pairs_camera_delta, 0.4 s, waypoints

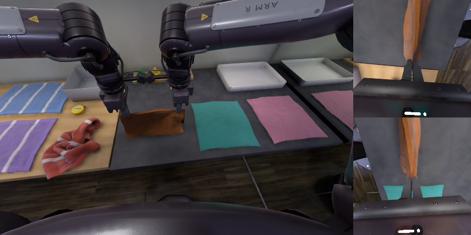R 6 -33 495, 0 61 79, -14 -78 60, 2. L -185 -14 478, 0 61 79, 14 79 -60, 2. Base. Head 0 52. Camera 493, 0 -61 -79

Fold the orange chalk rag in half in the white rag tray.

R: position x=+0 y=-24 z=-31 rotation rx=+0.1 ry=+0.5 rz=+0.1 grip=-2 | L: position x=+0 y=-24 z=-30 rotation rx=+0.1 ry=-0.2 rz=-0.1 grip=-2 | base forward=+1 left=+0 turn_left=+0.0 | head pan=-0.1 tilt=+0.0
